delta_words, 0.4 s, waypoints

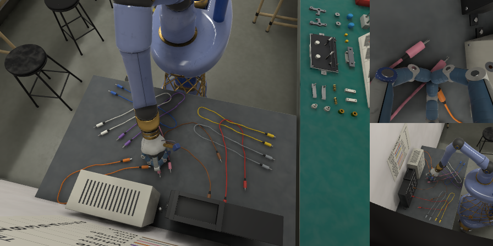R -85 795 162, 10 83 -54, -79 -27 -56, 2, tips 0 -9 133, 6 4 130, -8 6 133. Base. Camera 809, 2 92 39, 100 -2 0

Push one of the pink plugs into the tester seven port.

R up 4 tipaway 0 close 2t500504497i498499499m506495496 B500500500
